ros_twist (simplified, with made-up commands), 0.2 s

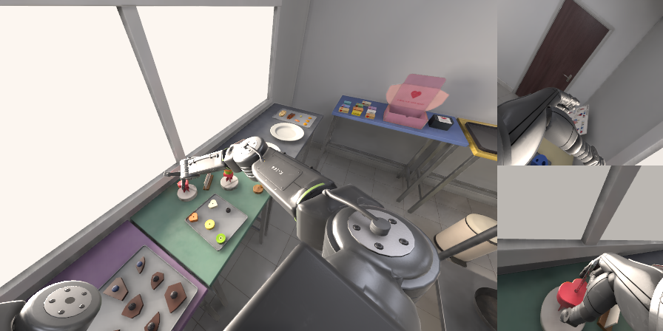R 712 -191 89, 18 29 -94, 85 -52 0, 40, tips 13 4 105, 12 75 105, 5 36 62, -9 34 55, -18 32 49. L 360 506 537, 68 70 -22, 72 -69 5, 81, tips 13 10 103, 18 -89 104, 3 -90 105, -11 -90 102, -24 -88 86. Base. Head -42 43. Camera 116 -56 690, 54 -49 -68, -68 -74 0

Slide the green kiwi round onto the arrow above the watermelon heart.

right_twist: {linear: {x: -0.008, y: -0.010, z: 0.010}, angular: {x: 0.00, y: 0.00, z: 0.00}}
right_gripper: {position: 0.040}
right_thumb: {thumb_x: 0.000, thumb_y: 0.000, thumb_z: 0.000}
right_index: {index_x: 0.000, index_y: 0.000, index_z: 0.000}
right_middle: {middle_x: 0.000, middle_y: 0.000, middle_z: 0.000}
right_ring: {ring_x: 0.000, ring_y: 0.000, ring_z: 0.000}
right_little: {little_x: 0.000, little_y: 0.000, little_z: 0.000}
left_twist: {linear: {x: 0.000, y: 0.000, z: 0.000}, angular: {x: 0.00, y: 0.00, z: 0.00}}
left_gripper: {position: 0.081}
left_thumb: {thumb_x: 0.000, thumb_y: 0.000, thumb_z: 0.000}
left_index: {index_x: 0.000, index_y: 0.000, index_z: 0.000}
left_middle: {middle_x: 0.000, middle_y: 0.000, middle_z: 0.000}
left_ring: {ring_x: 0.000, ring_y: 0.000, ring_z: 0.000}
left_little: {little_x: 0.000, little_y: 0.000, little_z: 0.000}
cmd_vel: {linear: {x: 0.000, y: 0.000}, angular: {z: 0.00}}
head: {pan: 0.00, tilt: 0.00}
